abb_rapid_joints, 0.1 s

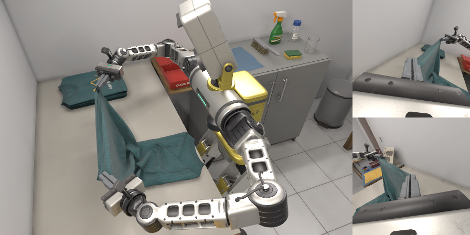R joints 0 77 9 114 -44 36 -53, 466 -264 1055, 62 77 -14, 78 -63 0, 2. L joints 129 65 -140 98 -161 -39 76, 519 205 1056, 44 -89 -14, -90 -44 0, 2. Torso joints 330. Base. Camera 479 738 1748, -24 -69 -68, -94 34 -1
T_ROB_R: MoveAbsJ [0.3,77.3,8.9,114.5,-43.9,35.7,-52.7], vmax, fine, tool0;
T_ROB_R: g_MoveTo 2.0;
T_ROB_L: MoveAbsJ [129.0,65.4,-139.8,98.4,-160.8,-38.9,76.2], vmax, fine, tool0;
T_ROB_L: g_MoveTo 2.5;
Set_torso [330.2];
Set_base [0.0,0.0,0.0];

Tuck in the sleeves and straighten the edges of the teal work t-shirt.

T_ROB_R: MoveAbsJ [16.7,78.7,-9.1,111.9,-50.0,31.5,-46.8], vmax, fine, tool0;
T_ROB_R: g_MoveTo 1.1;
T_ROB_L: MoveAbsJ [126.9,61.3,-139.1,96.0,-159.2,-34.0,76.4], vmax, fine, tool0;
T_ROB_L: g_MoveTo 2.7;
Set_base [-0.2,0.0,0.0];
